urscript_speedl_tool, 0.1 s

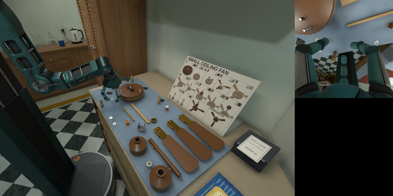R -213 478 676, -10 100 -1, -23 -3 -97, 57, tips 0 -52 153, 25 14 152, -25 14 152. Base. Camera 566, -1 58 81, 100 2 0

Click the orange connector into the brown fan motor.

speedl(in_tool([0.218, 0.108, 0.027, 0.05, 0.03, 1.39]), a=5)
rq_move(157)
set_thumb([0.000, 0.000, 0.000])
set_index([0.000, 0.000, 0.000])
set_middle([0.000, 0.000, 0.000])
set_base([0.000, 0.000, 0.00])
